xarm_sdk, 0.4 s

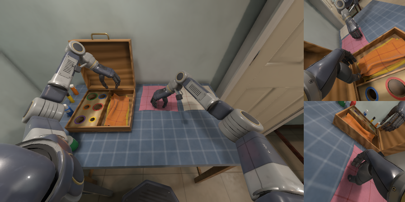R 563 90 15, 0 2 -100, -19 98 2, 33, tips 15 17 124, 21 64 124, 4 66 125, -13 63 122, -28 66 110. L 549 383 128, 0 0 -100, -34 94 0, 41, tips 15 -19 125, 21 -75 125, 4 -75 125, -13 -76 121, -27 -77 110. Base. Head 14 46. Camera 111 21 533, 67 17 -72, 25 -97 0
right.set_servo_cartesian([562.6, 89.6, 15.3, 178.7, 0.1, -169.0])
right.set_gripper_position(294)
right.move_thumb(14.9, 16.7, 124.2)
right.move_index(20.8, 63.7, 124.4)
right.move_middle(3.7, 66.1, 124.5)
right.move_ring(-12.8, 63.3, 121.9)
right.move_little(-27.9, 66.4, 109.5)
left.set_servo_cartesian([548.6, 383.1, 128.4, -179.9, 0.0, -160.2])
left.set_gripper_position(363)
left.move_thumb(14.8, -18.9, 124.5)
left.move_index(20.9, -74.9, 125.4)
left.move_middle(3.6, -74.9, 125.1)
left.move_ring(-12.8, -75.6, 121.4)
left.move_little(-27.4, -77.5, 109.7)
base.move(0.0, 0.0, 0.0)
head.move(14.2, 45.9)

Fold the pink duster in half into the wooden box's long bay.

right.set_servo_cartesian([561.0, 91.5, 10.2, 177.9, -0.1, -168.9])
right.set_gripper_position(0)
right.move_thumb(19.1, 58.8, 109.9)
right.move_index(19.8, 43.7, 117.8)
right.move_middle(4.7, 54.5, 121.1)
right.move_ring(-12.8, 59.3, 121.9)
right.move_little(-27.8, 62.3, 109.5)
left.set_servo_cartesian([548.9, 383.4, 128.3, -179.9, 0.0, -160.2])
left.set_gripper_position(362)
left.move_thumb(14.9, -18.7, 124.5)
left.move_index(20.9, -75.0, 125.4)
left.move_middle(3.6, -75.0, 125.1)
left.move_ring(-12.8, -75.7, 121.4)
left.move_little(-27.3, -77.7, 109.7)
